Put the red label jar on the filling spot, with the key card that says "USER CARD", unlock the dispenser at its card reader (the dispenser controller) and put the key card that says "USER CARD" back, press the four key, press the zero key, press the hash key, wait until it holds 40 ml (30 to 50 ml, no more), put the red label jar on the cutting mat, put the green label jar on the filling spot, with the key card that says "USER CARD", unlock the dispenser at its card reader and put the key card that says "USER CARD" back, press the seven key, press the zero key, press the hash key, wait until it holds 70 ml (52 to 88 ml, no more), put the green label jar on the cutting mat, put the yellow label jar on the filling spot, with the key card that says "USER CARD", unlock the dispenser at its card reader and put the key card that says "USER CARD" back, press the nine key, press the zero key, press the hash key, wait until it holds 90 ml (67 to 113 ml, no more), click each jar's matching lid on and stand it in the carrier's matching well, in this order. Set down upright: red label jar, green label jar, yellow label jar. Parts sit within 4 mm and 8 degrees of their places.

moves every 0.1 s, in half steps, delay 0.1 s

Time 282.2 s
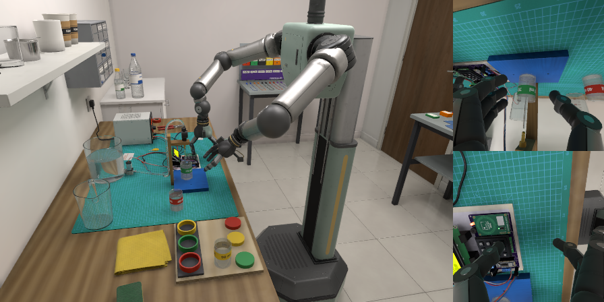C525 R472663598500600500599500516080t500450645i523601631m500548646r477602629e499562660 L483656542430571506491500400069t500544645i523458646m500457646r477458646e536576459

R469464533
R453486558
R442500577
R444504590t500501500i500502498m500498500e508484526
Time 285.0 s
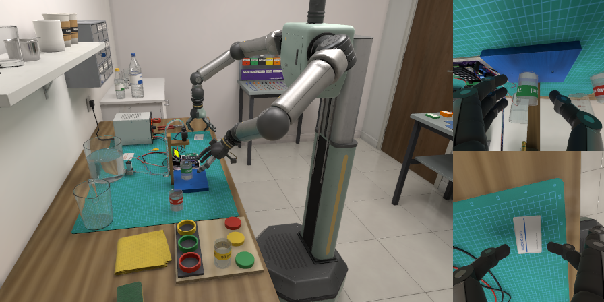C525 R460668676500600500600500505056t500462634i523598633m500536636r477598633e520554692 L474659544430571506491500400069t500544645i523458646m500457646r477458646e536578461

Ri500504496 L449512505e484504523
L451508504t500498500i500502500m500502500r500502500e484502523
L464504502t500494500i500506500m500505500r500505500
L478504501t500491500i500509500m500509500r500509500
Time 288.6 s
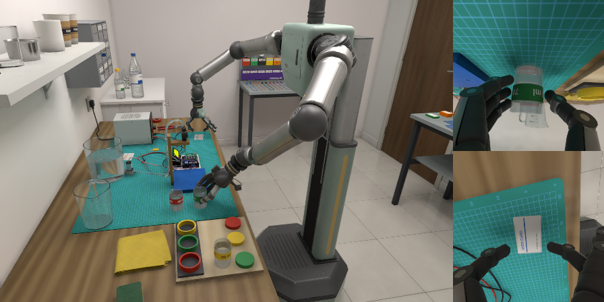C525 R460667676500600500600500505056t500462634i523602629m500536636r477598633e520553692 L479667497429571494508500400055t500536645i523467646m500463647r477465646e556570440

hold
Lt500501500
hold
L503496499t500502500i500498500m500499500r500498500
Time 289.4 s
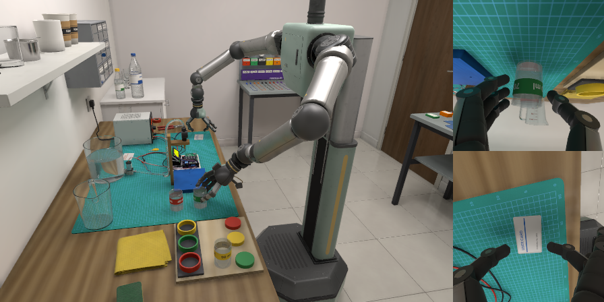C525 R460668676500600500600500505056t500462634i523603629m500536636r477598633e520553692 L482661497429571494508500400066t500543645i523459647m500459647r477459646e559568437

L537442473500498500500t500501500i500499500m500499500r500499500
L534454448500496500500
L532474424500494500500
L533488403500494500500e566458469
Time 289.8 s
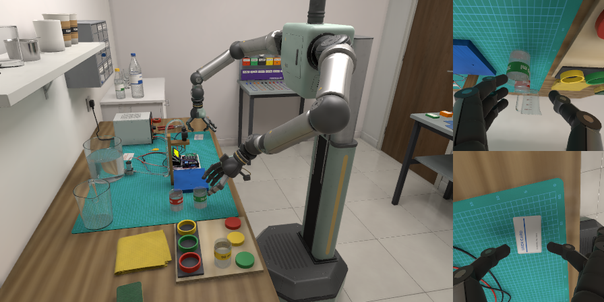C525 R460667676500600500600500505056t500462634i523603629m500536636r477598633e520553692 L488652490430571493510500401067t500543645i523458647m500458647r477458646e567562432

L532494393500494500500e569456473
L530494392502494501500e569456477
L532496396500492500500
L532492396499492502500
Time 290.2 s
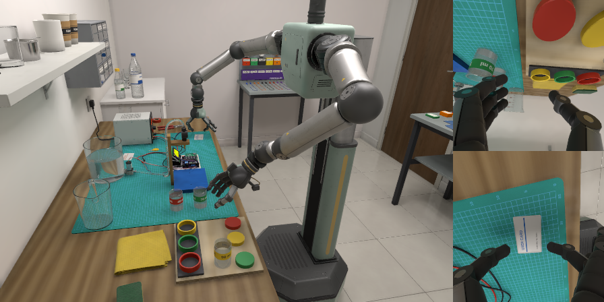C525 R460667676500600500600500505056t500462634i523603629m500536636r477598633e520553692 L496650465430571489516500401067t500543645i523458647m500458647r477458646e586550425

L532492396500494500500
L532494393500494500500
L531494395500492500500
L531494395500492500500
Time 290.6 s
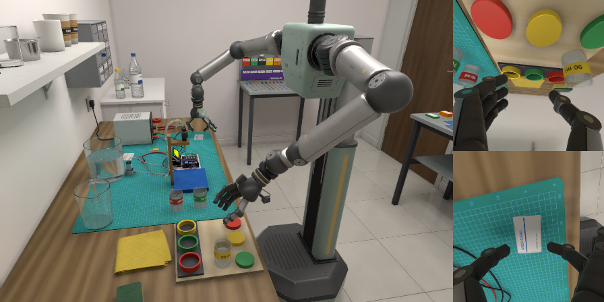C525 R460667676500600500600500505056t500462634i523603629m500536636r477598633e520553692 L502649445431571486520500402067t500543645i523458647m500458647r477458646e597545424

L529494406500494500500
L524494419499494502500
L518494441
L511496465498498499500
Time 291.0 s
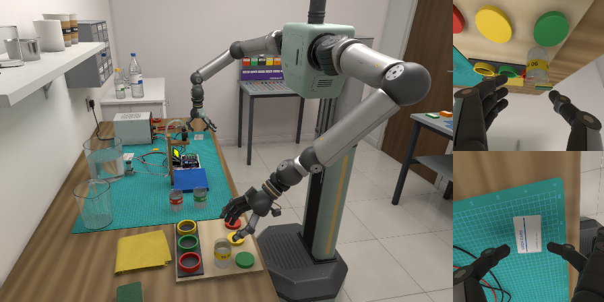C525 R460667676500600500600500505056t500462634i523603629m500536636r477598633e520553692 L507648426431570483525500403067t500543645i523458647m500458647r477458646e605540424

L506498485
hold
L502498501
hold
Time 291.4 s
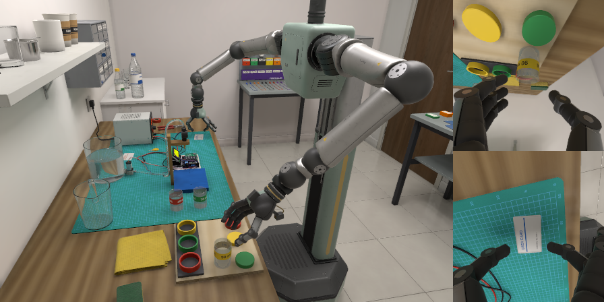C525 R460667676500600500600500505056t500462634i523603629m500536636r477598633e520553692 L508648423432571482525500403067t500543645i523458647m500458647r477458646e607539424

hold
hold
hold
L501498503
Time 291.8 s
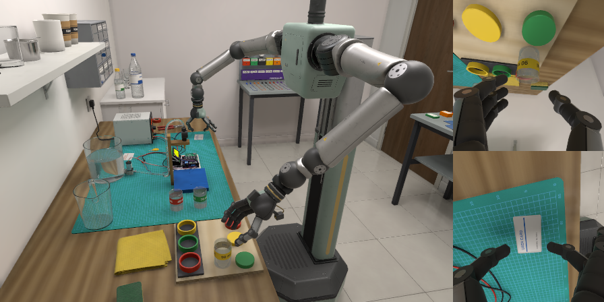C525 R460667676500600500600500505056t500462634i523603629m500536636r477598633e520553692 L508648423432571482525500403067t500543645i523458647m500458647r477458646e607539424

hold
hold
hold
R503508499
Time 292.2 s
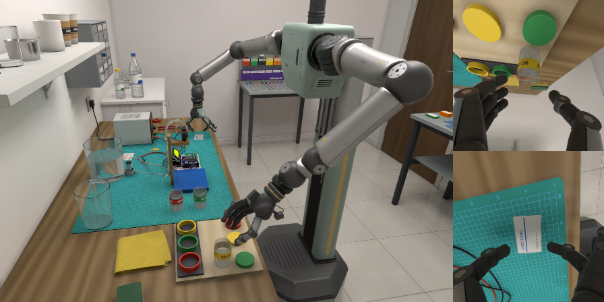C525 R460667676500600500600500505056t500462634i523603629m500536636r477598633e520553692 L508648423432571482525500403067t500543645i523458647m500458647r477458646e607539424

R503518499 L502500501
R504530500 L497508501
R503538499 L493518500
R503536499 L487532499
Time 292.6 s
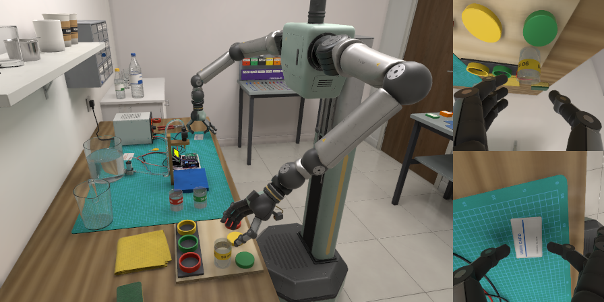C525 R461674675500600500600500505056t500462634i523603629m500536636r477598633e519556690 L507650423432571482525500403067t500543645i523458647m500458647r477458646e605540424

R502526501 L482544499502500501500
R502518501 L480550498
R504516500t500501498m500498498 L481548496t500498500i500502500m500502500r500502500
R504516500t500504496m500494496 L485536498t500495500i500505500m500505500r500505500
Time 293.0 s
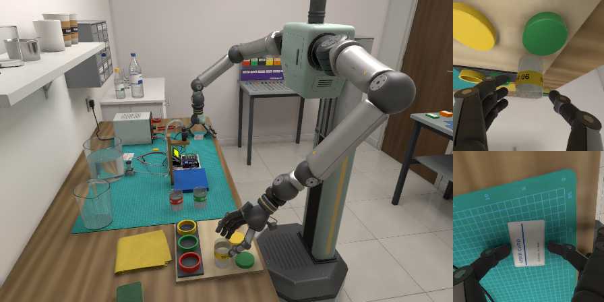C525 R461677675500600500600500505055t500463633i523603629m500536634r477598633e518558689 L503660422431571483525501403067t500543645i523458647m500458647r477458646e595547424

R504516500t500505496 L490522501t500491500i500508500m500509500r500509500
Rm500494498 L495508501t500489500i500511500m500511500r500511500
Rm500495500 Lt500488500i500512500m500512500r500512500
Rt500502501m500495501 Lt500497500i500502500m500501500r500501500
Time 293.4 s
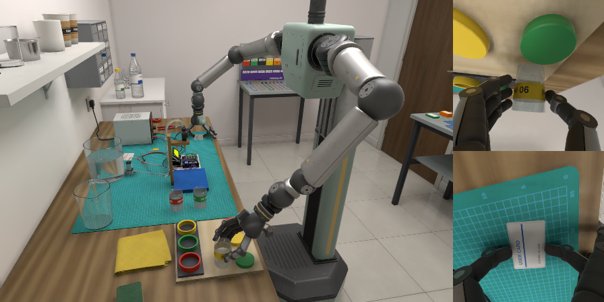C525 R461678675500600500600500505046t500467628i523603629m500531630r477598633e518559688 L501664422431571482525500403050t500535645i523467647m500467647r477467646e592549424

Rt500499503i500499501m500498500 Lt500495499i500501499m500502499r500501500
R501504503t500502503i500496503m500495499r500503498 L501496503t500491498i500501499m500505499r500501500
R501498503t500505501i500494505m500491497r500499501 L500488507i500503499m500507498r500503499
R503486502t500505501i500494505m500489497r500496503 L500478516t500489498i500505499m500510498r500506499
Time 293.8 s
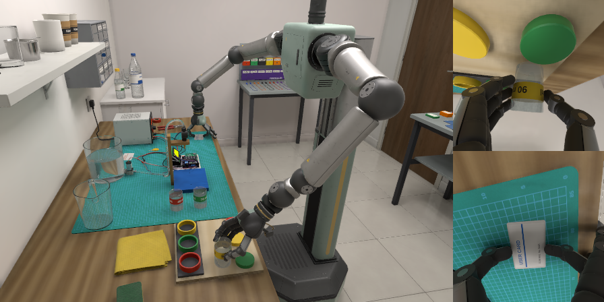C525 R461678675500600500600500505046t500467629i523601631m500531630r477599633e518559688 L502663422431571482525500403047t500532645i523470646m500467647r477469646e593549424

R503468502t500506499i500494505r500493505 L499466534
R501452498500502500500t500508497i500494505r500493505 L502460557500504500500
R499450481500504500500t500508496i500493505m500490497r500493504 L507470580500506500500
R498456464500506500500i500493504r500493504 L509488596500508500500
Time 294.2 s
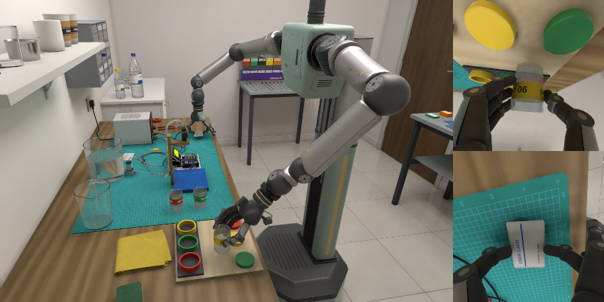C525 R461671675500600500600500504046t500466631i523594636m500529630r477592638e519556691 L501657431431571483524500403046t500531645i523472646m500468647r477470646e596546424

R494468443500508500500i500493504r500493504 L511498605500510500500e478512501
R493482429500510500500i500493504r500493504 L511500605500510500500e468516503
R492488422500510500500i500493504r500493504 L511498605500510500500
R493488424500510500500i500493504r500494503 L511500605500510500500
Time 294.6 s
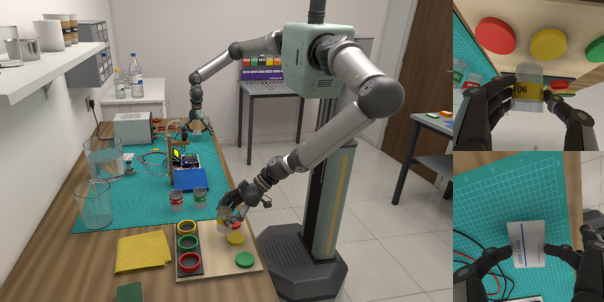C525 R460665662500600500600500498046t500467630i523585641m500530631r477583643e517554690 L503656454430571488517500401046t500531645i523472646m500468647r477470646e592548424

R496486424500510500500 L512500606502510501500
R496488424500510500500 L510498607502508501500
R493488424498510499500 L502498608499508502500
R493490429498510499500e468502463 L494500607499510502500e435548525
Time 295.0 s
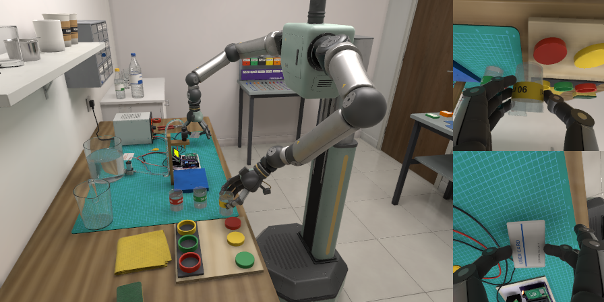C525 R458663645500600500600500490046t500467630i523580645m500530631r477579645e512555684 L504656477430571493510500401046t500531645i523472646m500468647r477470646e585555426

R496492447500508500500 L484500604500510500500e428542528
R497492466500506500500 L471498601500510500500
R500496484 L461498600500510500500
L454498596500508500500
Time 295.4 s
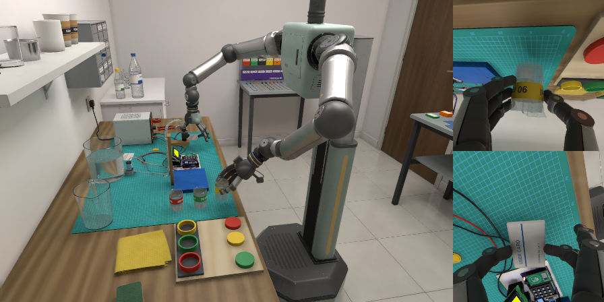C525 R457661635500600500599500485046t500467630i523579645m500530631r477579645e508556678 L499656499429571498503500400046t500531645i523472646m500468647r477470646e570565432

L445498591500508500500
L439498585500508500500e435524545
L437498581502508501500e438524547
R503498499 L437496581502508501500e446528550
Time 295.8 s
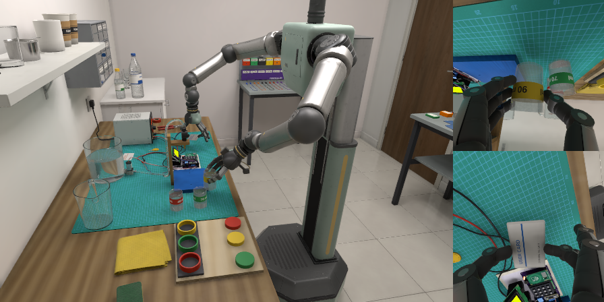C525 R457661635500600500599500485046t500467630i523579645m500530631r477579645e507556678 L486656518429571502497500400046t500531645i523472646m500468647r477470646e556573442

L445498575500508500500e455530550
L455498562501506498500e466526547
L468498544501504498500
L482498527
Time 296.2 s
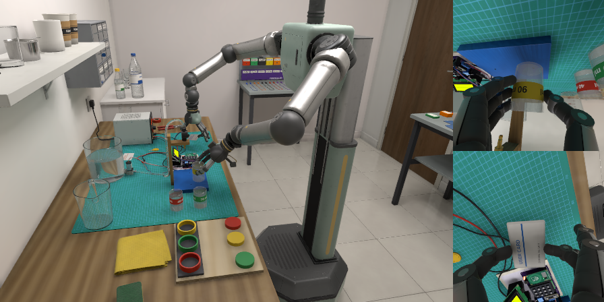C525 R457661635500600500599500485046t500467630i523579645m500530631r477579645e507556678 L474656533429571506492500400046t500531645i523472646m500468647r477470646e545578452

L494498510
hold
hold
L503500499
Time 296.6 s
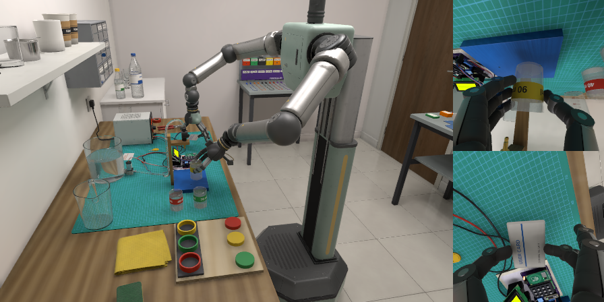C525 R457661635500600500599500485046t500467630i523579645m500530631r477579645e507556678 L472656536430571506492500400046t500531645i523472646m500468647r477470646e544580455

L502500501
L494500506
L484504512
L469508526501502503500
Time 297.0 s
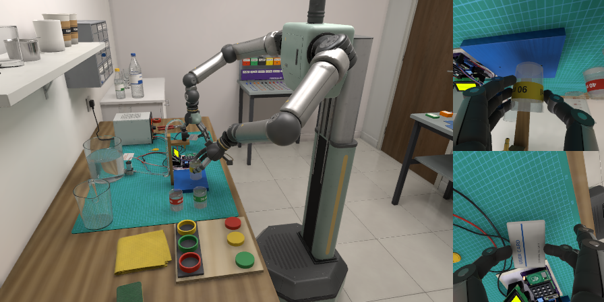C525 R457661635500600500599500485046t500467630i523579645m500530631r477579645e507556678 L471656537430571506491500400046t500531645i523472646m500468647r477470646e543580455

L457512535
L458514533502500501500
L469516526
L483516513
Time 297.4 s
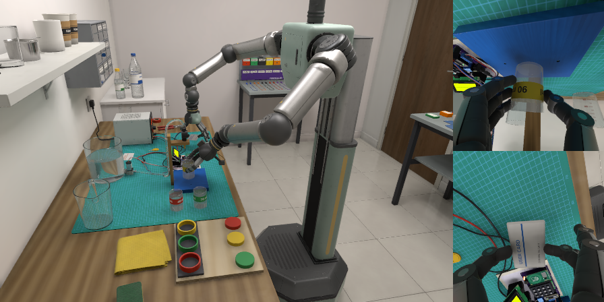C525 R457661635500600500599500485046t500467630i523579645m500530631r477579645e507556678 L462660543429570507491501400046t500531645i523472646m500468647r477470646e539583463

L495514504t500492499m500508499r500504500
Rt500508496i500499500m500490498r500499500 L503508499t500497500i500501500m500503500r500501500
Lt500501500i500499500m500499500r500499500
L503502499
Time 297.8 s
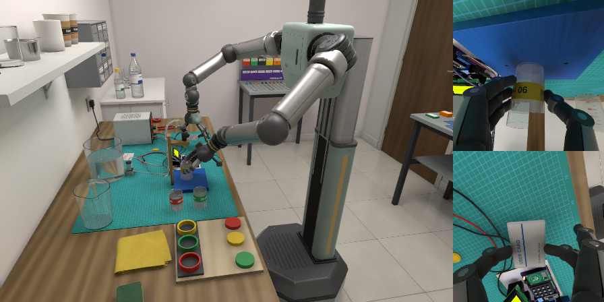C525 R457661635500600500599500485046t500467629i523578645m500531632r477578645e507556678 L460662545429570507491501400047t500532645i523472646m500467647r477470646e537585466

Ri500499500m500488496 Lt500501500i500498500m500499500r500499500
Li500498500m500499500r500499500
Lt500503500i500496500m500497500r500497500
Lt500504500m500496500r500496500
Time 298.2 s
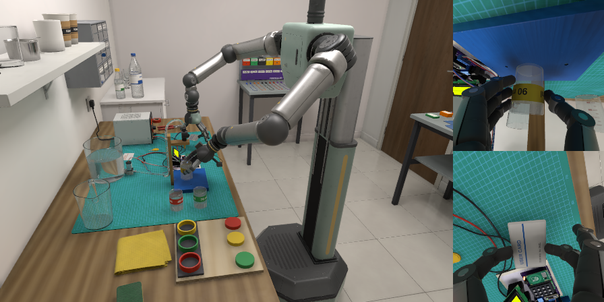C525 R457661635500600500599500485046t500468629i523577645m500531632r477578645e507556678 L460662545429570507491501400050t500534645i523470646m500465647r477468646e537585466

Lm500497500r500497500
Li500497501m500499500r500498500
Lm500501500
Li500497500r500499500
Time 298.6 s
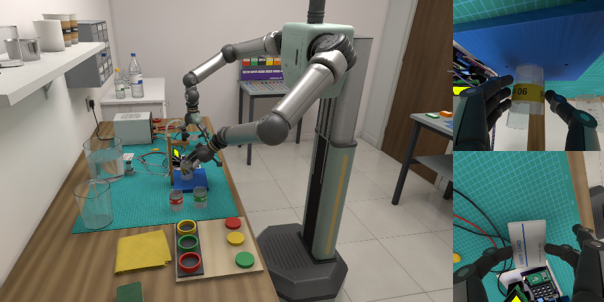C525 R457661635500600500599500485046t500468629i523577645m500531632r477578645e507556678 L460662545429570507491501400056t500537645i523466647m500463647r477465646e537585466

hold
Li500499500
hold
hold
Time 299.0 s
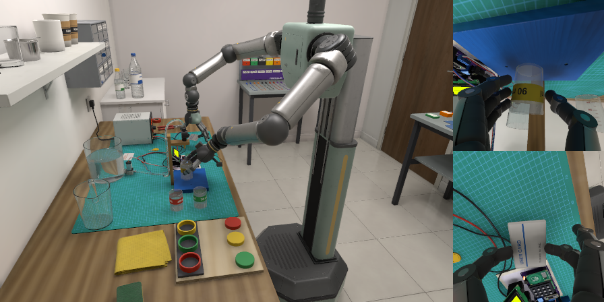C525 R457661635500600500599500485046t500468629i523577645m500531632r477578645e507556678 L460662545429570507491501400055t500537645i523465646m500464647r477465646e537585466

hold
hold
L502498497
hold
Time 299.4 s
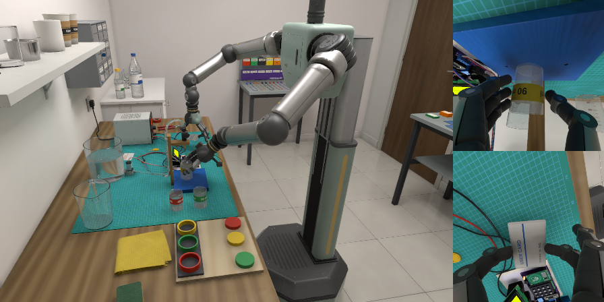C525 R457661635500600500599500485046t500468629i523577645m500531632r477578645e507556678 L460662545429570507491501400055t500537645i523465647m500464647r477465646e537585466

hold
hold
L515496497t500504500i500497500m500497500r500496500
R502498497 L530492496t500507500i500493500m500494500r500493500
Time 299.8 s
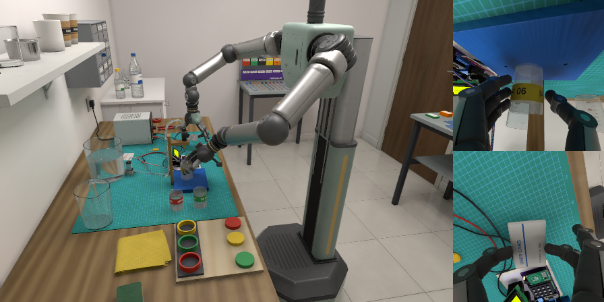C525 R457661635500600500599500485046t500468629i523577645m500531632r477578645e507556678 L461662544429570507491501400056t500538645i523464647m500464647r477464646e538585465

R502498489 L551484495t500507500i500493500m500493500r500493500
R500500477 L569478492r500495500e512486472
R497502457 L579476490498500499500m500498500e510482471
R496506435 L578478489
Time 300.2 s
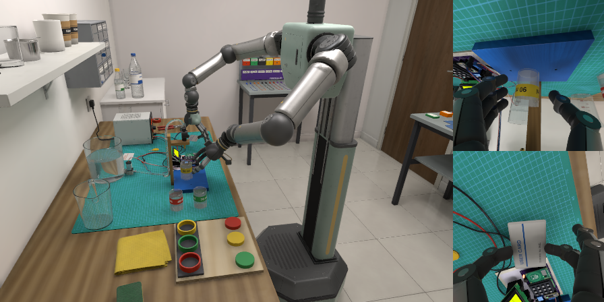C525 R457662630500600500599500485046t500468629i523577645m500531632r477578645e505557675 L475658543429570507491501400069t500544645i523458647m500457647r477458646e540582460

R493510420 L558482492
R493512413t500506498m500487495 L538490494
R493516420 L518494497
R496520435
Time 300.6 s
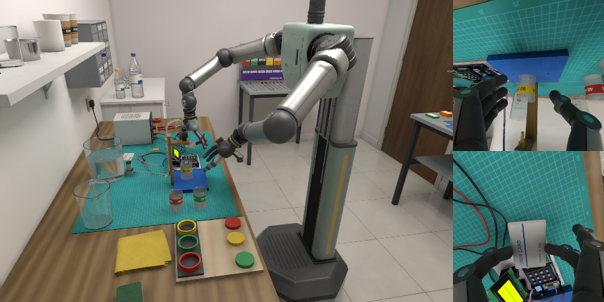C525 R455664615501600500599499485046t500468629i523577645m500531632r477578645e501560666 L483656542430571507491500400069t500544645i523458647m500457647r477457646e540579457

R497516457
R501510475
R502504489
hold
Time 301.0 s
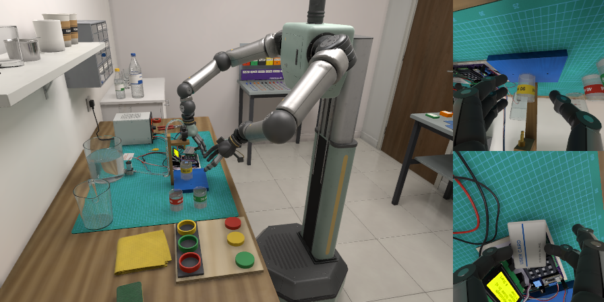C525 R455668606501600500599499485046t500468629i523577645m500531632r477578645e498563657 L483655542430571507491500400069t500544645i523458647m500457647r477457646e540579457

hold
hold
hold
L502500501
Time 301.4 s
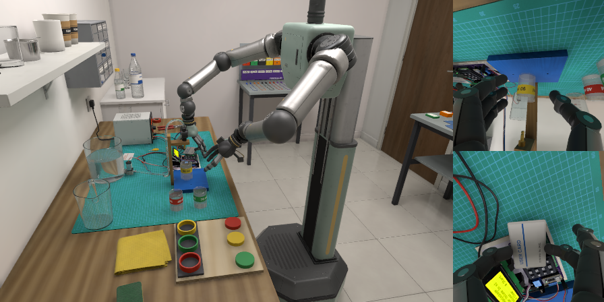C525 R454668606500600500599500485046t500468629i523577645m500531632r477578645e498563657 L483655542430571507491500400069t500544645i523458647m500457647r477457646e540579457

hold
hold
hold
R503494511
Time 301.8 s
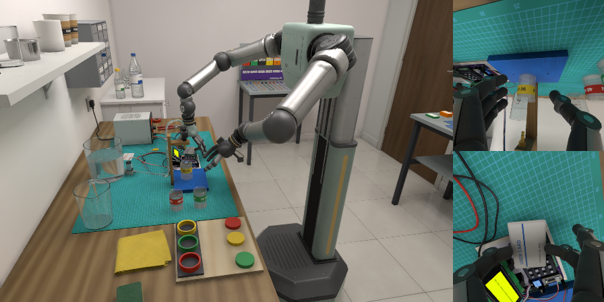C525 R454668606500600500599500485046t500468629i523577645m500531632r477578645e498563657 L483656542430571507491500400069t500544645i523458647m500457647r477457646e540579457

R506490526
R507486552500498500500
R511484578500496500500 L503498502
R513492598500494500500
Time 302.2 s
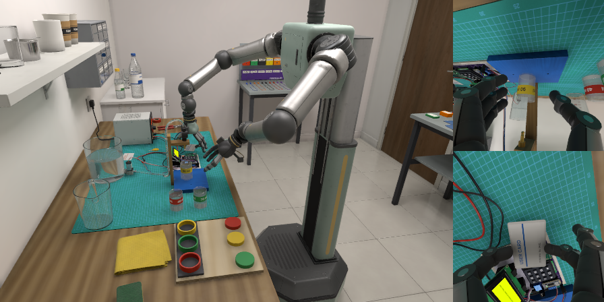C525 R455666614500600500599500486046t500468629i523577645m500531632r477578645e499562662 L483656542430571507491500400069t500544645i523458647m500457647r477457646e540579457

R514502607500492500500
R514506612500490500500
R514506612500488500500
R516506613502488501500e535482551
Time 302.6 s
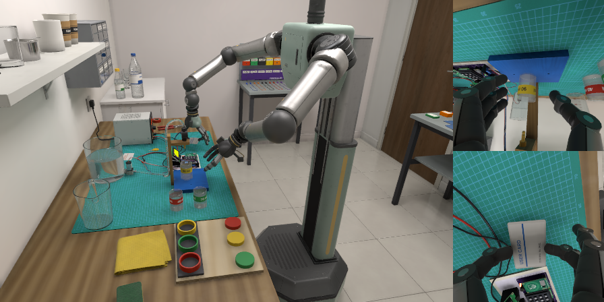C525 R457667638500600500600500492046t500468629i523577645m500531632r477578645e507559676 L483655543430571507491500400069t500544645i523458647m500457647r477457646e540579457

R515506610502490501500e534480545
R515504610500490500500
R515506606500490500500
R512508590502492501500
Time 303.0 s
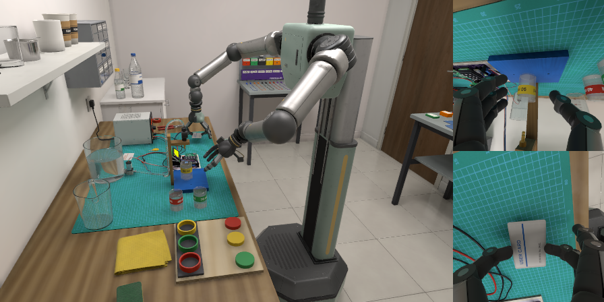C525 R460669665500600500600500501046t500468629i523577645m500531632r477578645e517555689 L483655543430571507491500400069t500544645i523458647m500457647r477457646e540580457

R510512571502494501500
R507526541500496500500
R504538516
R503534502
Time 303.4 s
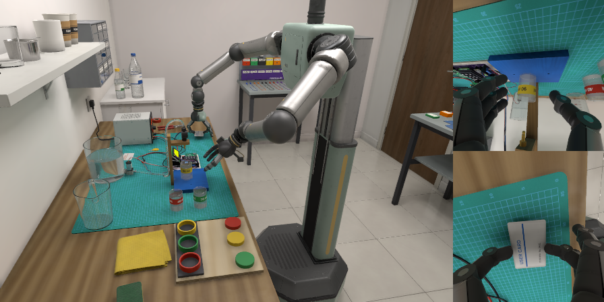C525 R461675675500600500600500505046t500468629i523577645m500531632r477578645e519557690 L483655543430571507491500400069t500544645i523458647m500457647r477457646e540580457

R501520498t500504499m500490496
R504514498t500501500m500496499
Rt500500501m500500501
Rt500499501m500501502
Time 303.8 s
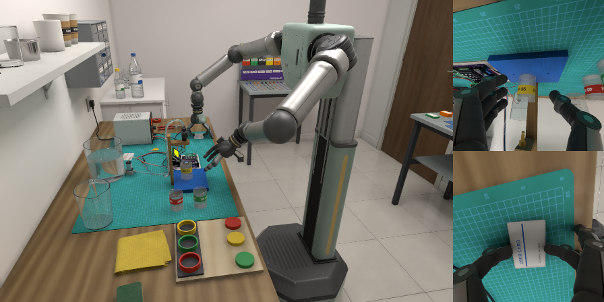C525 R461676675502600499600498504046t500467630i523580644m500531632r477581643e517558688 L483655542429571507491500400069t500544645i523458647m500457647r477457646e540580457

R505510499m500502503
Rt500499502m500502503
Rt500499502m500502502
Rt500499502i500497501r500496502
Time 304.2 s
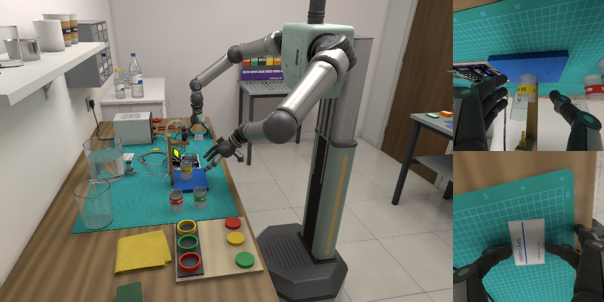C525 R461676675503600499600497504049t500466631i523580644m500533635r477581643e517558688 L483656542430571507491500400069t500544645i523458647m500457647r477457646e540580457

Ri500497502r500495503
Ri500496502
Rr500494503
hold
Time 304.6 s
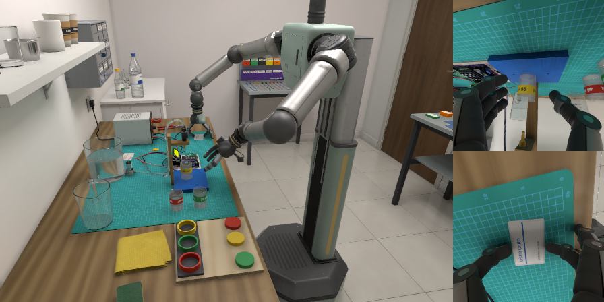C525 R461676675503600499600497504050t500465633i523579644m500533635r477581643e517558688 L483655542429571507491500400069t500544645i523458647m500457647r477457646e540580457

Rt500499500i500496502r500493503
R503508499t500499501i500496502m500501501
R503498499t500495506i500502499m500505506r500498501
R504486498t500492511i500508497m500509511r500507497
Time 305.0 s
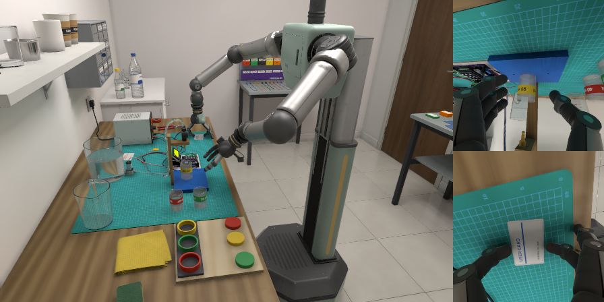C525 R461676675503600499600497504052t500465634i523578645m500534636r477580644e517558688 L483655542429571507491500400069t500544645i523458647m500457647r477457646e540580457

R504464489t500489510i500517490m500511509r500510495
R503444474501498505500t500490507i500519488m500509505r500517490
R506446446501496503500i500514490r500513491
R509462420499496502500i500509492r500512491
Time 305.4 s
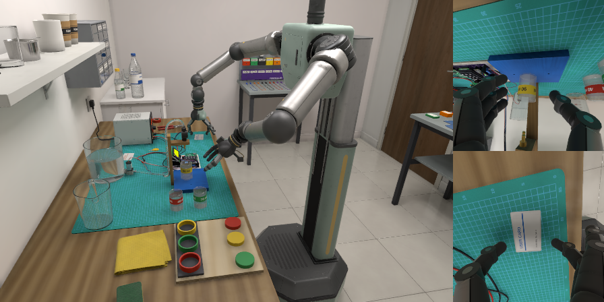C525 R461668672500600500600500505076t500453645i523595635m500546646r477592637e520554692 L483655543430571506491500400069t500544645i523458647m500457647r477457646e540580457

R509472404500494500500t500499500i500505496r500508494
R511478400500494500500i500503497e469498473
R510478395500494500500
R513478394500494500500
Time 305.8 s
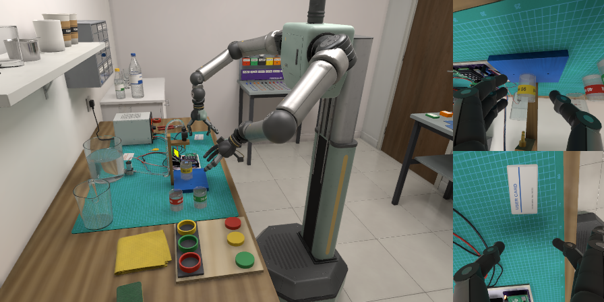C525 R463663652500600500600500510079t500451645i523600632m500548646r477602630e517553689 L483655542430571507491500400069t500544645i523458647m500457647r477457646e540579457

R513480394500494500500i500504497
R512480396500494500500
R512482396i500502498
R511486393498496499500
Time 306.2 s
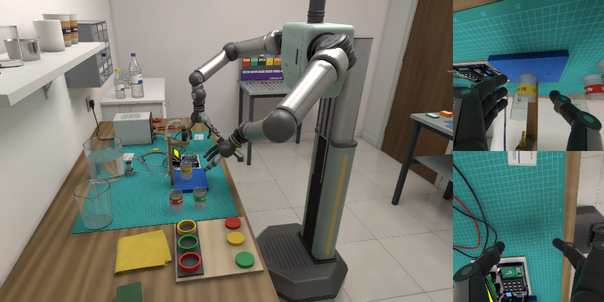C525 R466658629500600500599500514079t500451645i523602629m500548646r477602630e510554682 L483655542430571507491500400069t500544645i523458647m500457647r477457646e540579458

R511492393498496499500e456508436
R512496399
R511498405
R509500420
